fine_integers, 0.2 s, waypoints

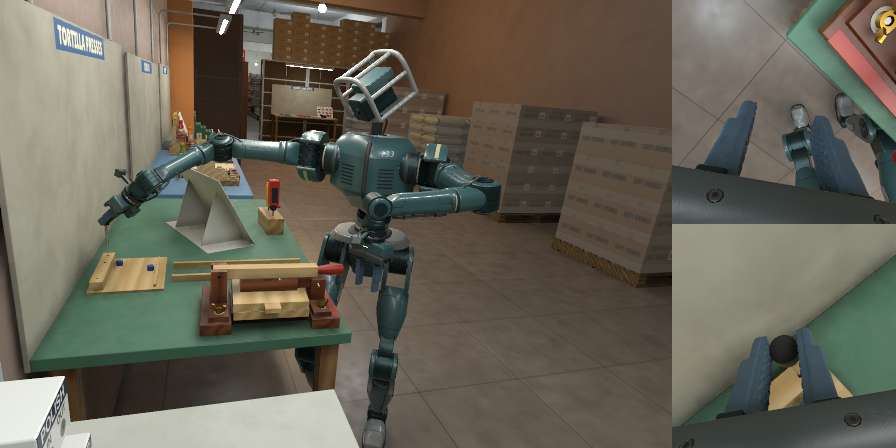R 460 -743 955, 6 -74 -67, -100 -7 -1, 21. L 492 101 923, 1 -1 -100, -48 -88 0, 44. Base. Camera 1519 267 1387, -93 -24 -29, -27 96 8
46035,-74317,95474,17914,-16796,8060,2092,49244,10064,92329,30355,-7786,217,4359,0,0,0

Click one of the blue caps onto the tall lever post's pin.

45661,-73010,95582,17991,-16635,8107,1614,49319,9751,92770,30119,-7797,1134,3159,3,0,-2
